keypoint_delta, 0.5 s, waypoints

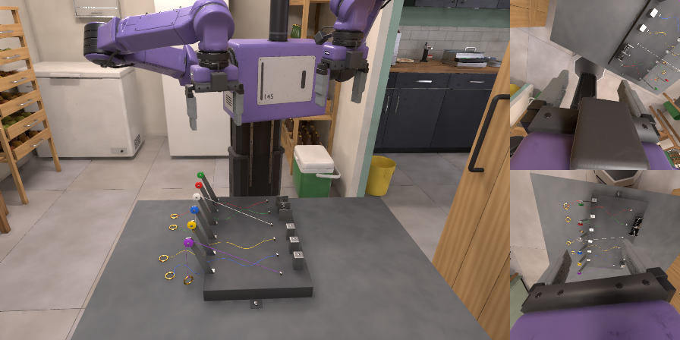R -84 236 713, 0 100 0, 93 0 36, 94. L 209 195 783, 0 100 0, -93 0 -36, 94. Base. Camera 1376, 1 45 89, 100 -2 0

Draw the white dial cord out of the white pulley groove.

R461531490538509536518486467 L500500499 B500500500
